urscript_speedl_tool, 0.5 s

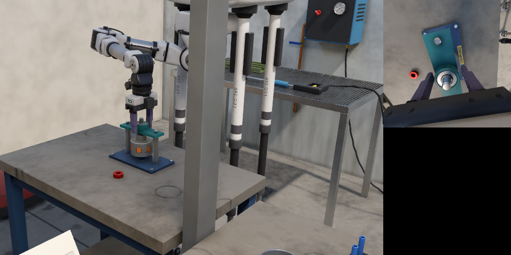R -154 525 1485, 0 100 0, 62 0 78, 62. Base. Camera 651, 1 33 94, 100 -4 0

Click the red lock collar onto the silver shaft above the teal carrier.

speedl(in_tool([0.000, -0.001, -0.032, 0.00, 0.00, 0.00]), a=5)
rq_move(107)
set_base([0.000, 0.000, 0.000])
